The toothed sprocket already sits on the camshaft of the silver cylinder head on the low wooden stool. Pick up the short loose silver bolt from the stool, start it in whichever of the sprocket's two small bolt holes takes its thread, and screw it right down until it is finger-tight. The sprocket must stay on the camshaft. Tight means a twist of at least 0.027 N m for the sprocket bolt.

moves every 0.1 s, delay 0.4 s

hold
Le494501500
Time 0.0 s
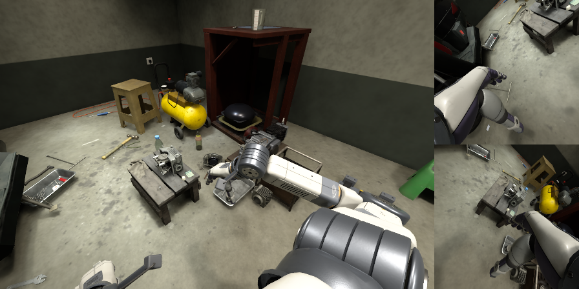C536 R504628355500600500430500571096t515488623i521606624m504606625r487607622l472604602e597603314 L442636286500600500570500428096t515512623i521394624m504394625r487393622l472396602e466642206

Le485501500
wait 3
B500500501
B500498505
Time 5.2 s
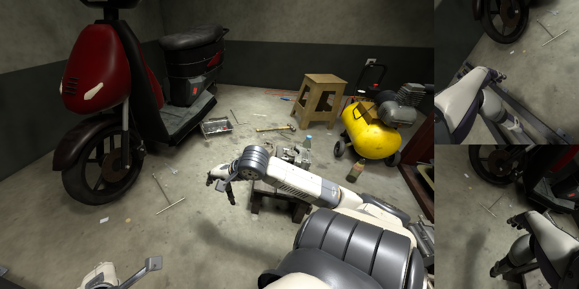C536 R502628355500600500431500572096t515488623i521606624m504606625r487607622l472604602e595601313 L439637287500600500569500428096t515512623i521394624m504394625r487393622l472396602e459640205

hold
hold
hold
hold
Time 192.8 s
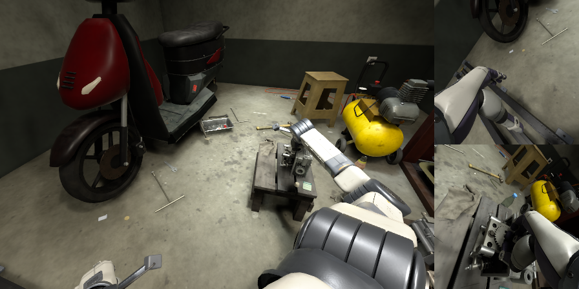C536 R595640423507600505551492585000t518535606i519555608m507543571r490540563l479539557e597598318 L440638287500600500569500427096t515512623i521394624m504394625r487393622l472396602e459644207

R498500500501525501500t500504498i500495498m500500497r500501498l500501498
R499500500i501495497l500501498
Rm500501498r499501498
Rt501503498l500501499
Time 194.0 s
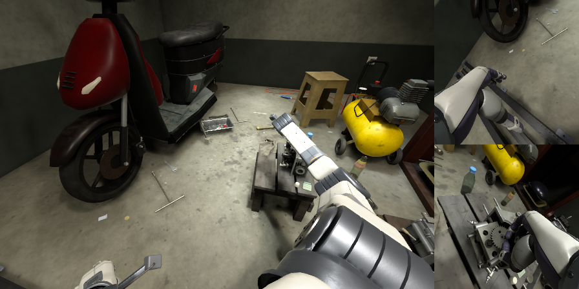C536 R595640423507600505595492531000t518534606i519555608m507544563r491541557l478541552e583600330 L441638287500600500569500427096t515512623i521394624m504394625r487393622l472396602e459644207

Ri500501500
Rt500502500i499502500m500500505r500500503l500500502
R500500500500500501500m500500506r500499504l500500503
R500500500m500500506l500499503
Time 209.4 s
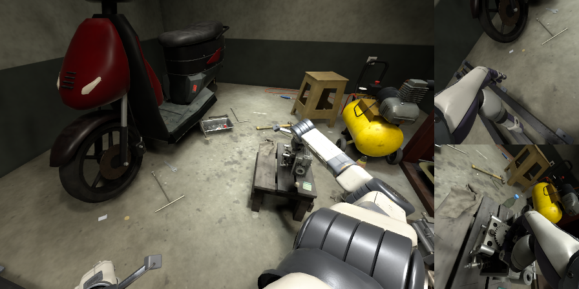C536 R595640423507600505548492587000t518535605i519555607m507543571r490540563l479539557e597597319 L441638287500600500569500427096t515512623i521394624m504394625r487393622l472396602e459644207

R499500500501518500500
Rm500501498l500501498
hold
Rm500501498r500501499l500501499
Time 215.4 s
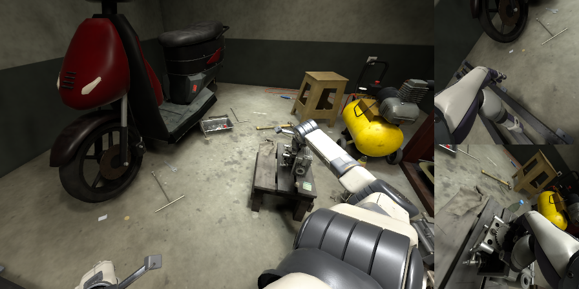C536 R595640423507600505537493592000t518535606i519555608m506543569r491540562l480539556e599597316 L441638287500600500569500427096t515512623i521394624m504394625r487393622l472396602e459644207

R499501499504556502500t501509496i502491495l500501498
R499501499504554502500m500501498
R499501499503542502500r500501499l500501499
R499500499501522501500t501510495m500501499
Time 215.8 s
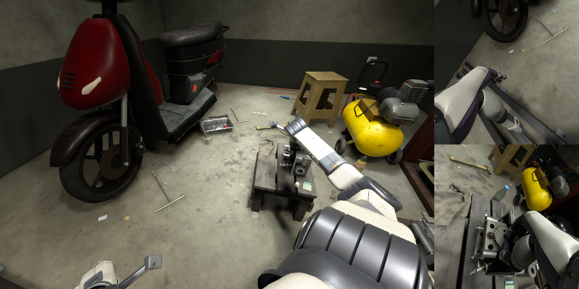C536 R595640423507600505573492567000t518535606i519555608m506543566r490540559l479540553e594598321 L441638287500600500569500427096t515512623i521394624m504394625r487393622l472396602e459644207

R500500500500507500500
Rr500501499
hold
Rt501507497i501493496
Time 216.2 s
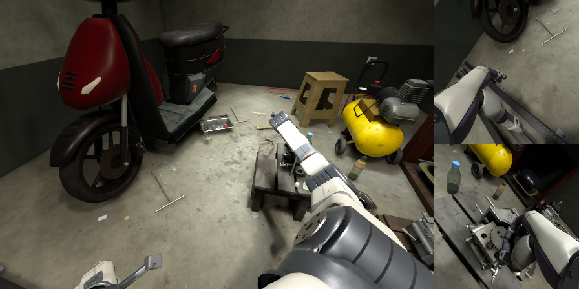C536 R594640422507600505599493509000t518535606i520555608m506544563r490542557l478541551e579600334 L441638287500600500569500427096t515512623i521394624m504394625r487393622l472396602e459644207

Rt500502499i500497499
R500501501500497500500t500499500i500501500r500499501
R500501501499480499500t500496500i500503500
R501501501497461498500t500495501i500504500e540498473
R501500501496449497500t500497501
R500500501496445498500t500498500
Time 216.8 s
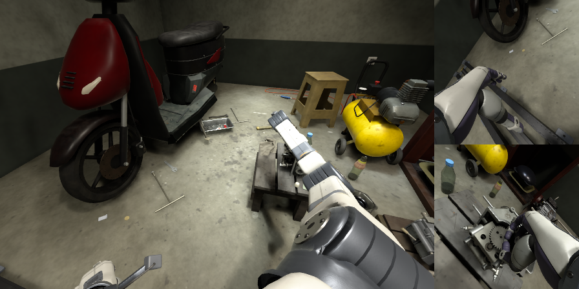C536 R594640422507600505599492507000t518535606i520555608m506545563r490542556l478542551e576599335 L441638287500600500569500427096t515512623i521394624m504394625r487393622l472396602e459644207

R500501501496445498500i500501500
R501500501497450498500
R501499501499469498500
R501499501500487499500i500501500m500500501
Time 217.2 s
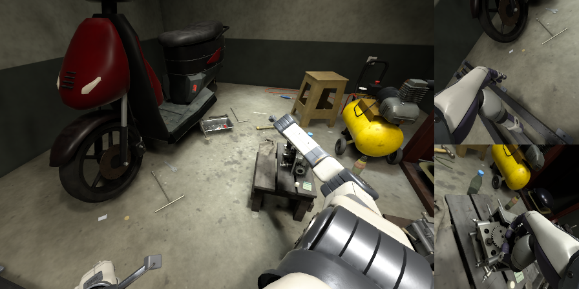C536 R595640423508600505587491549005t518532606i519559608m506545563r490541557l478542551e589598327 L441638287500600500569500427096t515512623i521394624m504394625r487393622l472396602e459644207

Rt500502501i499502500m500499505r500500503l500499501
R500501500m500500506r500499504l501498506
Rm500500506r500499507l500499504
Rt500505500i500494500m500500507r500499507l501499507
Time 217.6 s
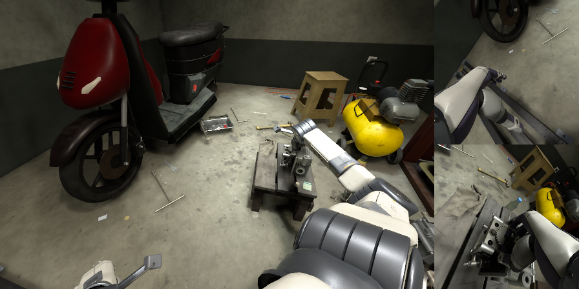C536 R595640423508600505539492592006t518531606i519560608m506545563r490541557l478542551e599596317 L441638287500600500569500427096t515512623i521394624m504394625r487393622l472396602e459643207

hold
Ri500494500
Rt500498499i501494499
Rt500500498i500497498
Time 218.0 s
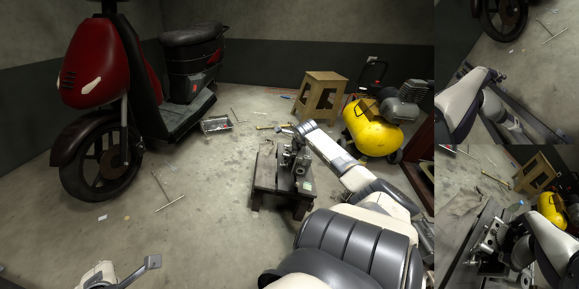C536 R595640423508600505537492593005t518532607i519561608m506544569r491540561l479540555e599596316 L441638287500600500569500427096t515512623i521394624m504394625r487393622l472396602e459643207

Rt500503498i501497497m500500498r500500498l500500498
Rt500504498m500500497r500500497
Rt500505498i501495497m500500497l500500497
R500501499501511501500t501505498i501494497m500500497r500500497
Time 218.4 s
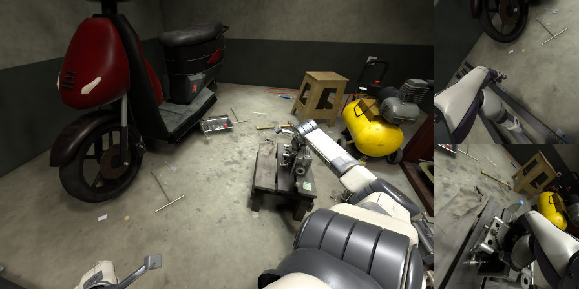C536 R595640423508600505537492592000t518534607i519555609m506544574r490540566l479539560e599596316 L441638287500600500569500427096t515512623i521394624m504394625r487393622l472396602e459644207

R500501499502530502500t501506498i501493497m500500497r500500497l500500498
R500501498503546503500i501492496m500500497l500500498e480502522
R499501498503553503500t500507497m500500497r500500497l501501498
R499501498503554502500
R499501499503554502500t501508496i502491495m500500497r499501498l500501498
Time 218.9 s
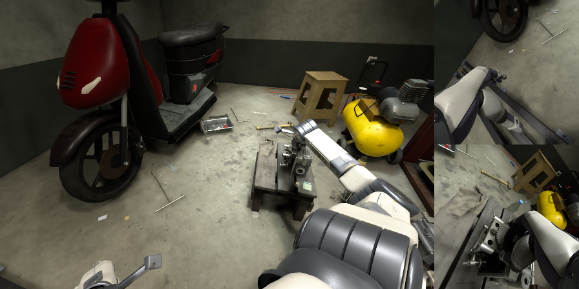C536 R595640423507600505542492591000t518535606i519555608m507544571r491540563l479539557e599597317 L441638287500600500569500427096t515512623i521394624m504394625r487393622l472396602e459643207

R499501499503542502500
R499501499502522501500t501509496i502490494m500500497r500501498l500500498
hold
Rm500501498r500501498l500501498
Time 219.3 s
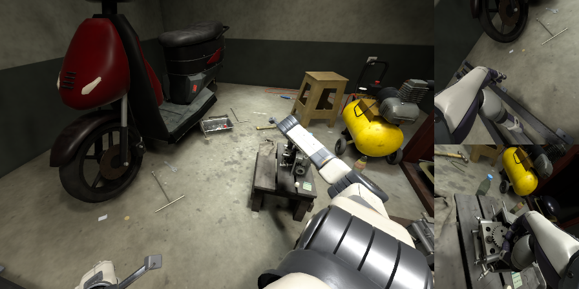C536 R595640423507600505590492544000t518535606i519555608m507544567r491540560l479540555e588598328 L441638287500600500569500427096t515512623i521394624m504394625r487393622l472396602e459644207

hold
Rt501507497i502493496
Rt500502499i500497499m500499500r500500501l500499501
R500501500499497500500t500499500i499501500m500499501
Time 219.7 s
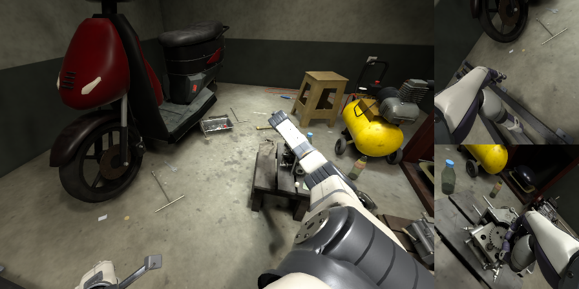C536 R594640422507600506600492506000t518535606i519555608m507544564r490541558l479540552e577598335 L441638287500600500569500427096t515512623i521394624m504394625r487393622l472396602e459644207

R500501501498480499500t500496501i499503500
R501501501497461498500t500495501i500504500
R501500501497450497500
R500500501496447498500t499497500
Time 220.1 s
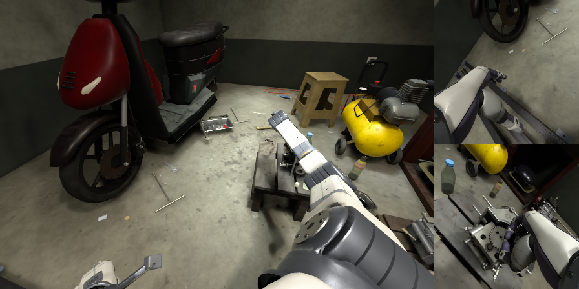C536 R594640422507600505600493506000t518535606i520555608m507545563r490542557l478541551e578598335 L441638287500600500569500427096t515512623i521394624m504394625r487393622l472396602e459644207

R500500502496447498500
R501500502497450498500t499498500
R501499502499466498500
Rt500501500i499501500
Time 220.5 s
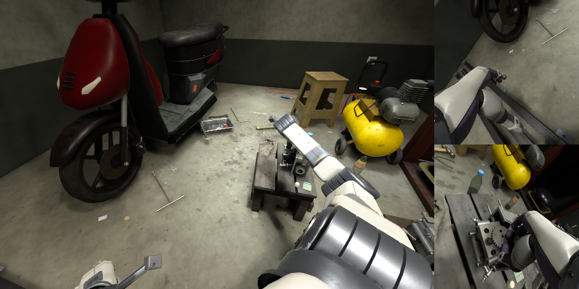C536 R595640423507600505591491541004t518532606i519558608m507544564r490541558l478540552e589598327 L441638287500600500569500427096t515512623i521394624m504394625r487393622l472396602e459644207

R500499501501497500500t500503500
Ri499503499m500499504r500499503l501500502
Rm500500506r500499504l500500503
R500501500t500504501i501495500m500500510r500499508l501499507
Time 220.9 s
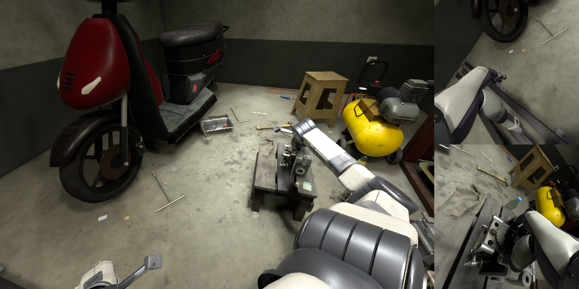C536 R595640423508600504540493591007t517530606i519559608m507544564r490541558l478540552e599596317 L441638287500600500569500427096t515512623i521394624m504394625r487393622l472396602e459644207

Rt500504500i501495500
Rt500504500i501495500
Rt500498500i500495500
Ri500495500
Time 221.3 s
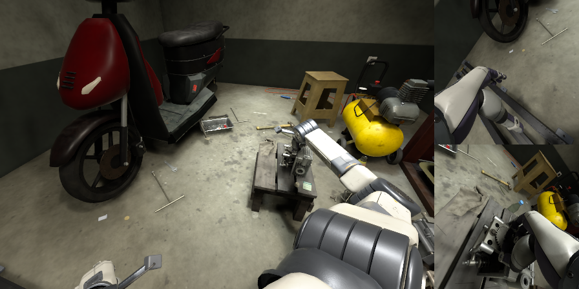C536 R595640423507600505537492593004t518532606i518561608m507543566r490541559l478540554e599596316 L441638287500600500569500427096t515512623i521394624m504394625r487393622l472396602e459644207

Rt500500499i500499499
Rt501504498i501497497m500500498r500500498l500500499
Rt501508496i501494495m500500497r500500497l500500497
Rt501509496i502492495m500500497
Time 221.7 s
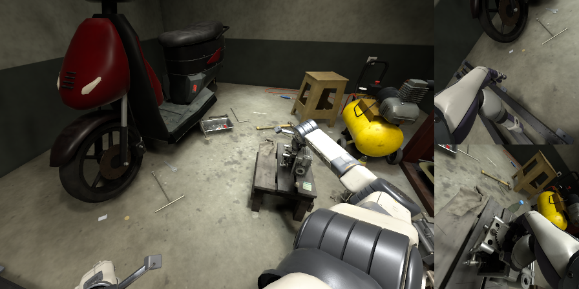C536 R595640423507600505537492592000t517535607i519556608m507544574r490540566l479539560e599596316 L441638287500600500569500427096t515512623i521394624m504394625r487393622l472396602e459644207

Rt501509496i502491495m500500497r500500497l501500497
R500500499500509501500m500500497r500500497e499498503
R499501499501527502500t501509496m500500497r500500497l501501498
R499501499503544502500m500500497r500500497l500500498
R499501498504552502500
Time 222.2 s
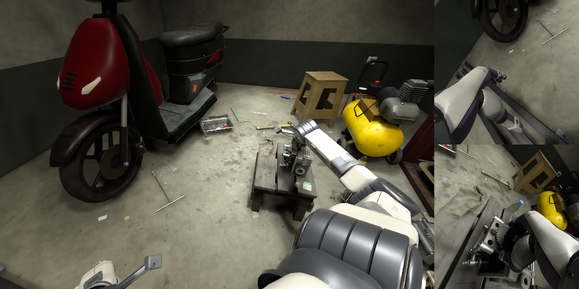C536 R595640423507600505537492592000t518535606i520555608m507544571r490540563l479539557e599596317 L441638287500600500569500427096t515512623i521394624m504394625r487393622l472396602e459644207

R499501498504554502500m500500497r500501497l500500498
R499501499504553503500
R498501499503545502500m500500497l500501498
R498501500501527501500
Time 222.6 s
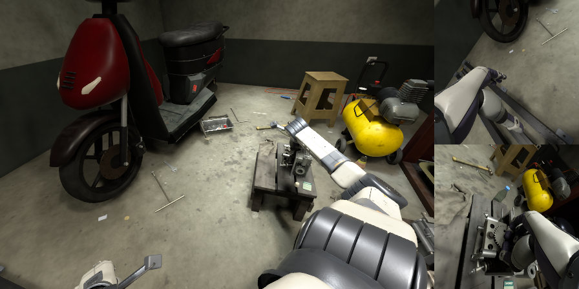C536 R595640423507600505572492569000t518535606i520555608m507544568r491540560l479540554e596596321 L441638287500600500569500427096t515512623i521394624m504394625r487393622l472396602e459644207

Rm500501498r499501499l500501499
hold
hold
Rt501505498i500494497
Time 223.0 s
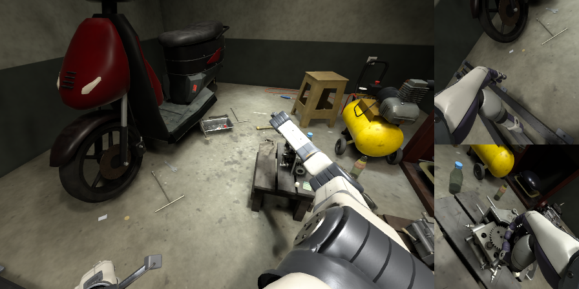C536 R594640422507600505599492510000t517535606i520555608m507544564r491541557l479540552e581598333 L441638287500600500569500427096t515512623i521394624m504394625r487393622l472396602e459643207

R500501500500497500500t500501500i500499500
R500501501499480499500t500498500i500502500
R500501501497461498500t500495501i500504500
R500501501496449498500e540502465
R501500501496446498500t500497500
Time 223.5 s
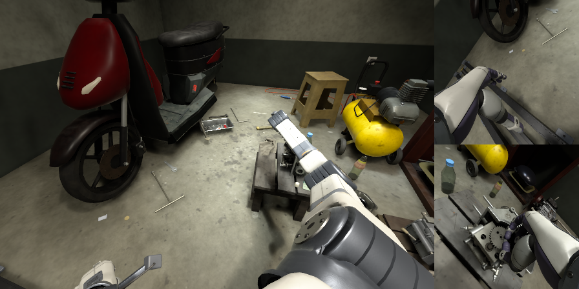C536 R594640422507600505599492507000t517535606i520555608m507545563r490542557l478541552e578598336 L441638287500600500569500427096t515512623i521394624m504394625r487393622l472396602e459644207

R501500502497445497500t500498500i500501500
R501500502498450497500
R501499501499468498500
hold
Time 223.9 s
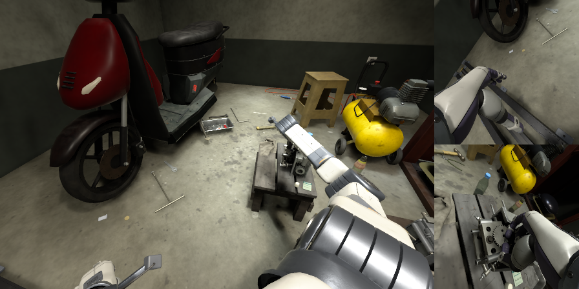C536 R594640423507600504582492557005t518532606i520558608m507545563r490542557l478541552e589598327 L440638287500600500569500427096t515512623i521394624m504394625r487393622l472396602e459644207

Rt500501500i500502500m500499503r500500502l500499502
Rt500502500i499502499m500499507r500500504l501498503
Rm500498507r500499503l500498505
Rt500505500i499495500m499500508r500499507l500499506
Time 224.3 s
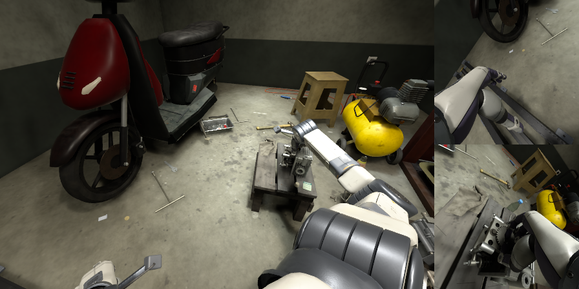C536 R595640423508600505538492592006t518530606i520559608m507545563r490542557l478541552e598597317 L440638287500600500569500427096t515512623i521394624m504394625r487393622l472396602e459644207

R500501500i499496500r500499506l500500505
Rt500504500i500495500
Rt500498500i500495500m500500501
hold
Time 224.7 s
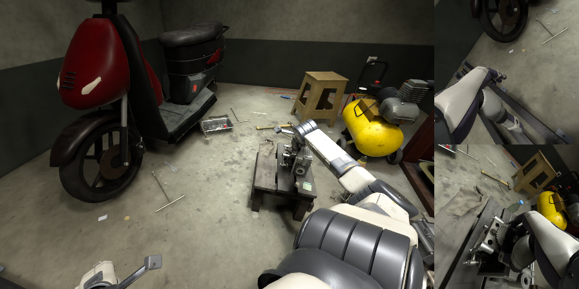C536 R595640423507600505538492592004t518532606i519561607m507543570r490541560l478539556e599597316 L441638287500600500569500427096t515512623i521394624m504394625r487393622l472396602e459644207

Rt500500499i500499499
Rt501504498i501497497m500500498r500500498l501500498
Rm500500497r500500497
Rt500505498i501495497m500500497l501500497
Rt500506498i501494497m500500497r500500497
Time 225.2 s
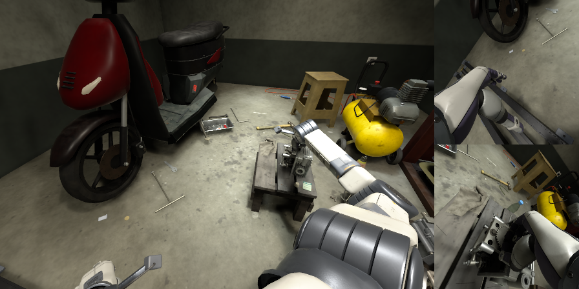C536 R595640423507600506538492592001t518533606i519555609m506543574r490540566l478539560e599597316 L441638287500600500569500427096t515512623i521394624m504394625r487393622l472396602e459644207

R500500500500510501500i501493497m500500497r500500497l500500498
R500501499501529502500t500507497i501492496m500500497r500500497l500500498
R500501499503546502500t500508496i501491495m500500497r500500497l500501498
R500501498504554502500t501508496i502491495m500500497l501501498
R499501498504556502500
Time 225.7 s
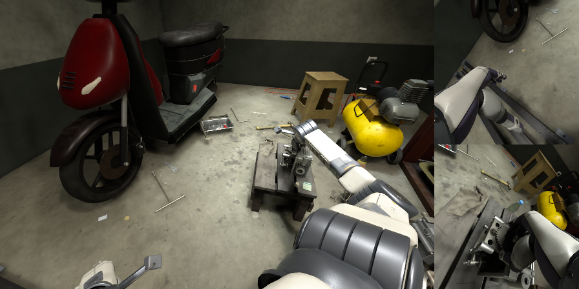C536 R595640423507600505538492592000t518535606i519555608m506543570r490540563l479539557e599597316 L441638287500600500569500427096t515512623i521394624m504394625r487393622l472396602e459644207

R499501498504554503500t501509496i502490495m500501497r500501498l500501498
R499501499503541502500
R499501500501522501500
Ri501491494m500501499r500501499l500501499
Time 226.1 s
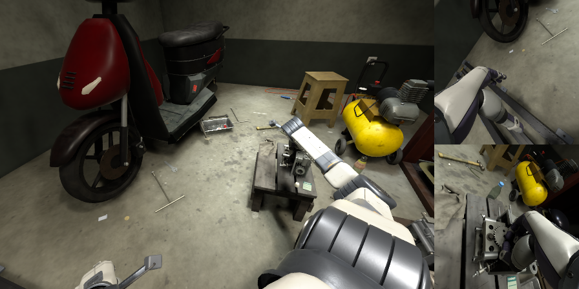C536 R595640423507600505580492560000t517535606i519555608m506543567r490540559l479540554e591599324 L441638287500600500569500427096t515512623i521394624m504394625r487393622l472396602e459644207

hold
hold
Rt500505498i501495497
R500501500500497500500t500499500i500499500
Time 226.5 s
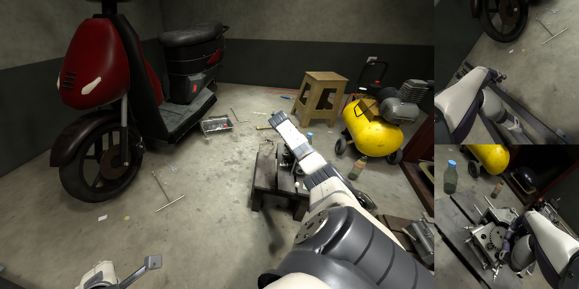C536 R594640422507600505599493507000t518535606i519555609m506544564r490541557l478541552e577599335 L441638287500600500569500427096t515512623i521394624m504394625r487393622l472396602e459644207

R500501500499480499500t500498500i500502500
R501501501497461498500t500495501i499504500e540498473
R501501501496448497500
R500500502496445497500t500497500
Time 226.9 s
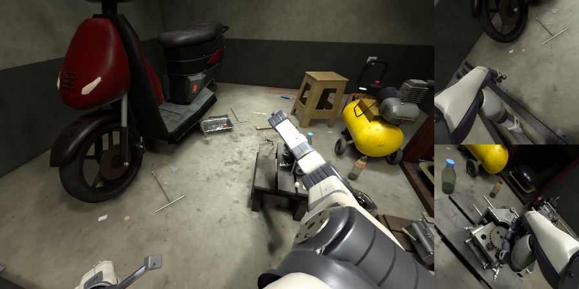C536 R594640423507600505600493507000t518535606i519555608m506545563r490542557l478542552e576599335 L441638287500600500569500427096t515512623i521394624m504394625r487393622l472396602e459644207

R500500502496445497500t500498500i500501500
R500500502497450498500t499497501
R500499501499468499500i500501500
hold
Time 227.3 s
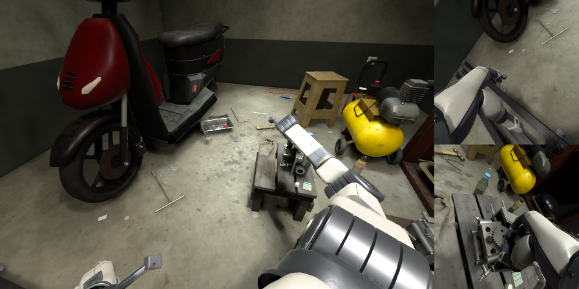C536 R595640423507600505587492549004t518532606i518558609m506545563r490542557l478542552e589598327 L441638287500600500569500427096t515512623i521394624m504394625r487393622l472396602e459644207

hold
Rt500503500i500502500m500499505r500498503l501498502
Rm500498507r500499506l500499503
Rt500505500i500494500m500499510r500499509l501498508
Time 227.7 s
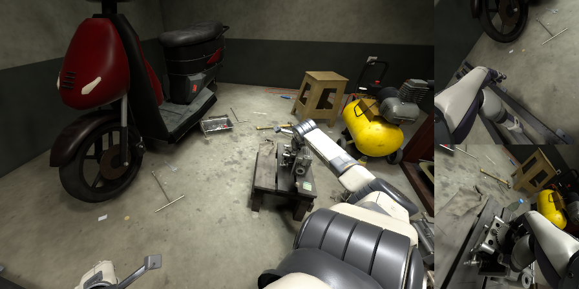C536 R594640423507600505538493592008t517529607i518560608m506545563r490542557l478542552e599596317 L440638287500600500569500427096t515512623i521394624m504394625r487393622l472396602e459644207

R501501500t500505500i500494500
Ri501494500
Rt500503500i501494499l500500501
R500501500t500500498i500497498
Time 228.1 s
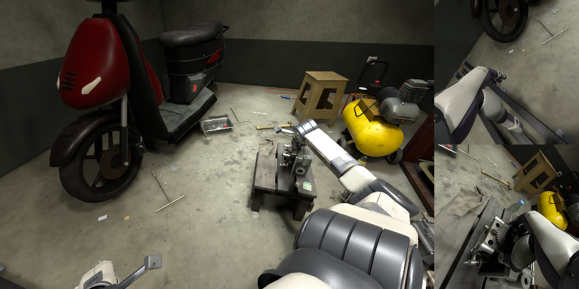C536 R594640423507600505537493592006t517532607i518561608m506544569r490540561l478540554e599597316 L441638287500600500569500427096t515512623i521394624m504394625r487393622l472396602e459644207

Rt501502497i501496497m500500498r500500498l500500498
Rt501504498i501495497m500500497r500500497
Rm500500497l500500497
R500500499501510500500t500505498i501494497m500500497r500500497
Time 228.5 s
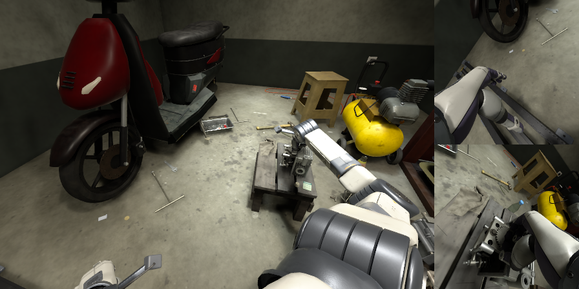C536 R595640423507600505537492592000t517535607i519555609m506544574r490540566l479539560e599597316 L441638287500600500569500427096t515512623i521394624m504394625r487393622l472396602e459644207

R500501499502529501500i501493497l500501498
R499501498503546503500t500506497i501493496m500500497r500501498l500501498e480502522
R499501498503554503500t501506497i502492496r499501498
R499501498504555503500
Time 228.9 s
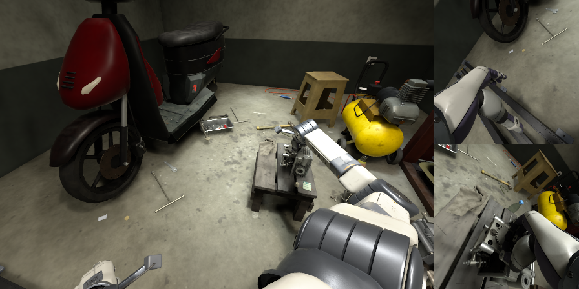C536 R595640423507600505538493592000t518535606i519555608m506544571r490540564l479539557e599597317 L441638287500600500569500427096t515512623i521394624m504394625r487393622l472396602e459644207

R499501498504554502500t501507497i502491495m500500498r500501498l500500498
R498501499503541502500
R498501500501522501500t501509496i500490494m500500498r500501498
hold
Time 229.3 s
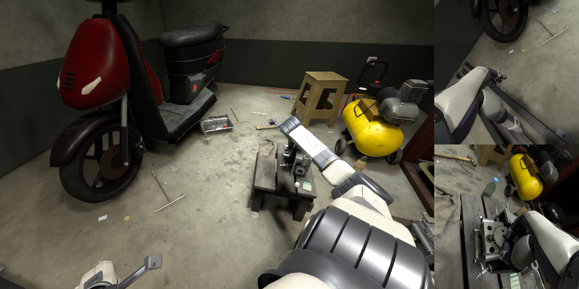C536 R595640423507600505585492551000t517535606i519555609m506544568r490541561l479540555e592598324 L441638287500600500569500427096t515512623i521394624m504394625r487393622l472396602e459644207

Rt502510495i500489493m500501498r500501498l500501499
hold
Rt502512494i500488492r500501498l500501498
hold
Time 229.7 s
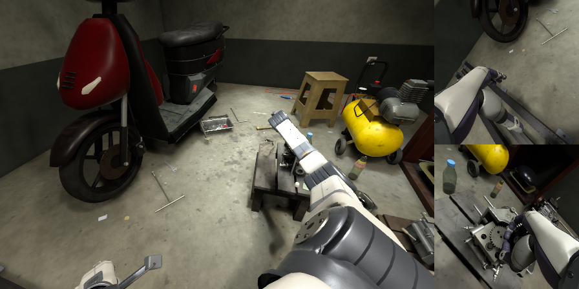C536 R594640422507600505599493507000t517535606i521554609m506544566r490542559l478540553e578599335 L441638287500600500569500427096t515512623i521394624m504394625r487393622l472396602e459644207

R500501499500501500500
R500501499500506500500
R500501499500511501500
R500501499500514501500
R500501499501513500500
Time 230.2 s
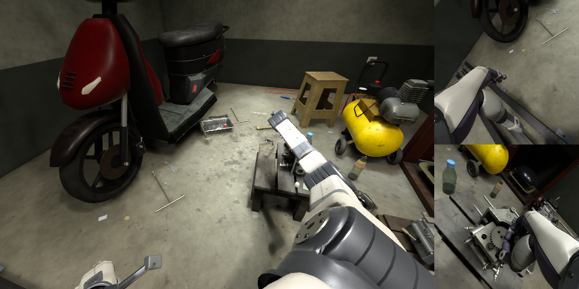C536 R594640423507600505599493507000t517535606i519554609m507545564r490543557l478542552e577598335 L441638287500600500569500427096t515512623i521394624m504394625r487393622l472396602e459644207

R500501500501508500500m500500499
hold
R500501500
hold
